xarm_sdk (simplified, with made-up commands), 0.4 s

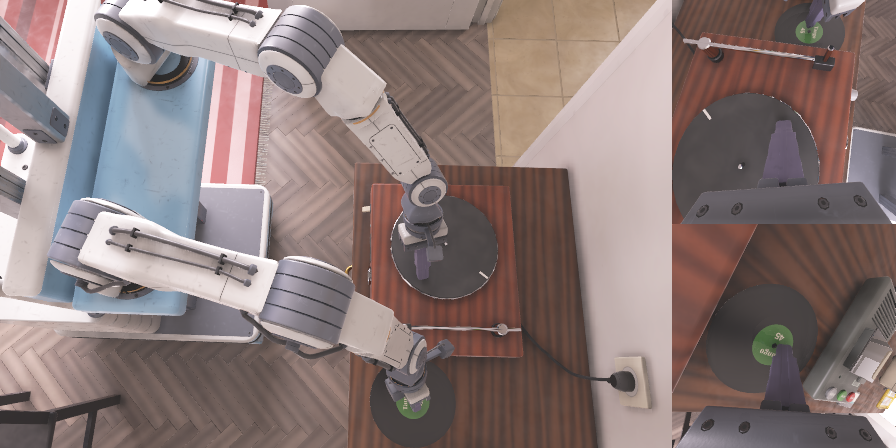R 771 -408 26, 22 -40 -89, 42 -78 46, 0. L 780 -154 91, 13 -45 -88, -96 -28 0, 0. Camera 619 -337 1045, -2 28 -96, 100 3 -1
right.set_servo_cartesian([771.2, -408.2, 26.5, 152.8, -0.1, 28.1])
right.set_gripper_position(0)
left.set_servo_cartesian([779.6, -154.4, 90.6, -179.7, -28.2, -74.0])
left.set_gripper_position(0)

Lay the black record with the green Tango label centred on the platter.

right.set_servo_cartesian([771.4, -408.2, 26.5, 152.9, -0.1, 28.1])
left.set_servo_cartesian([752.5, -84.8, 86.5, -179.8, -26.2, -69.8])
